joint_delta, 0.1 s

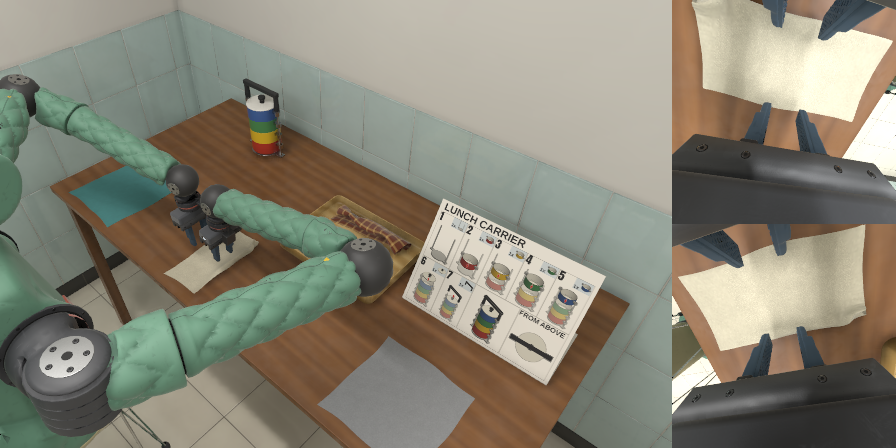R joints 86 21 -102 113 81 -72 4, 602 113 837, -1 12 -99, 100 -1 -1, 36. L joints 98 54 -117 126 82 -67 -18, 598 215 837, 0 -6 -100, -100 0 0, 36. Torso joints 639. Base. Camera 13 -840 1931, 55 49 -68, 66 -75 -1

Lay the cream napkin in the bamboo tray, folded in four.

R498500499499498501499500 L498500499499498501500500 B500500500
